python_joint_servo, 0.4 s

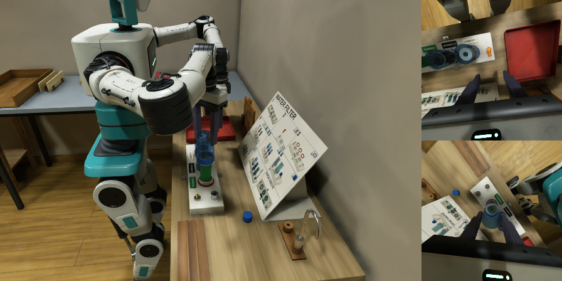R joints 101 59 -89 136 -79 93 -150, 311 -211 211, 0 0 -100, -72 69 0, 54. L joints 99 18 -101 108 -85 80 -92, 379 25 148, 1 0 -100, 1 100 0, 66. Torso joints 393. Base. Camera 260 -941 648, 8 85 -52, 100 -9 0
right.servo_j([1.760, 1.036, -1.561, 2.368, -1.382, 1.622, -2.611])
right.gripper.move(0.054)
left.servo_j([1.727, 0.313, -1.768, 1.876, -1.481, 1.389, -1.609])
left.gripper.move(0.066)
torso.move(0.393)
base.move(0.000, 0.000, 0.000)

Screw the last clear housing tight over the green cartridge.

right.servo_j([1.642, 1.042, -1.678, 2.386, -1.581, 1.514, -2.606])
right.gripper.move(0.046)
